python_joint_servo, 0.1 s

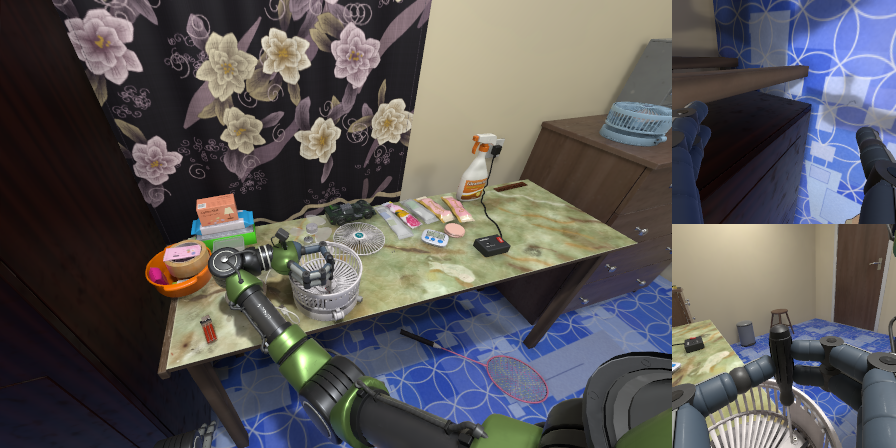R joints -29 40 69 -98 -112 159, 547 -150 892, -56 -83 1, -83 56 0, 10, tips 0 -14 128, 12 13 130, -12 13 130. L joints -1 -15 105 0 -100 -1, 413 217 439, 50 -1 -87, -86 2 -50, 126, tips 0 75 145, 12 -74 147, -12 -74 147. Torso joints 335. Camera 116 -24 1354, 76 -23 -61, -29 -96 0
right.servo_j([-0.506, 0.704, 1.199, -1.714, -1.947, 2.778])
right.gripper.move(0.010)
right.move_thumb(0.000, -0.014, 0.128)
right.move_index(0.012, 0.013, 0.130)
right.move_middle(-0.012, 0.013, 0.130)
left.servo_j([-0.014, -0.266, 1.840, -0.005, -1.745, -0.011])
left.gripper.move(0.126)
left.move_thumb(0.000, 0.075, 0.145)
left.move_index(0.012, -0.074, 0.147)
left.move_middle(-0.012, -0.074, 0.147)
torso.move(0.335)

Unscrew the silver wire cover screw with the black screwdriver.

right.servo_j([-0.506, 0.701, 1.197, -1.709, -1.949, 2.787])
right.gripper.move(0.000)
right.move_thumb(0.000, -0.001, 0.120)
right.move_index(0.012, 0.002, 0.124)
right.move_middle(-0.012, 0.001, 0.124)
